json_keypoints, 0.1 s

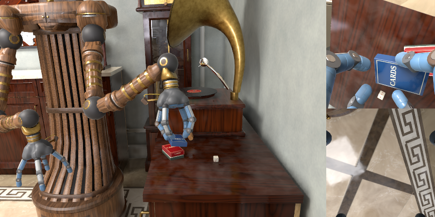R 485 74 600, 4 11 -99, 91 40 8, 195, tips 0 -110 179, 109 0 179, 0 109 179, -109 0 179. L 577 694 835, 34 11 -93, -42 -87 -26, 61, tips 0 46 178, 35 0 175, 0 -35 175, -50 -7 179. Camera 1488 723 1197, -96 -8 -27, -7 100 -4
{"right": {"points": [480.2, 60.4, 719.3, 386.7, 30.1, 591.5, 583.0, 117.2, 608.9], "thumb": [0.0, -109.6, 178.9], "index": [109.4, 0.0, 179.0], "middle": [0.0, 109.4, 179.0], "ring": [-109.4, 0.0, 179.0]}, "left": {"points": [535.9, 680.7, 946.7, 559.8, 658.7, 824.3, 593.8, 729.0, 845.0], "thumb": [0.0, 45.6, 178.0], "index": [34.7, 0.0, 175.3], "middle": [0.0, -34.8, 175.3], "ring": [-49.9, -6.7, 178.9]}}

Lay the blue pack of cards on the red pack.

{"right": {"points": [479.9, 60.3, 719.4, 386.7, 30.2, 591.4, 582.9, 117.2, 609.2]}, "left": {"points": [512.9, 668.9, 944.5, 541.6, 657.0, 823.9, 561.7, 717.5, 840.8], "thumb": [0.0, 39.1, 176.2], "index": [34.6, 0.0, 175.3], "middle": [0.0, -34.7, 175.4], "ring": [-36.9, 2.3, 174.9]}}
